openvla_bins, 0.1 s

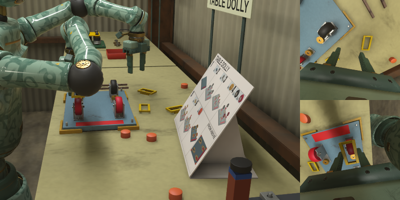R -246 -28 1224, -2 94 33, -99 4 -17, 42. L -57 -128 1485, -2 94 33, 69 -22 69, 58. Base. Camera 495, 2 -94 -33

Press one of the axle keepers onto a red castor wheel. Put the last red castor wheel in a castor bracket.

128 128 128 128 128 128 75 137 133 143 127 119 125 134 128 128 128
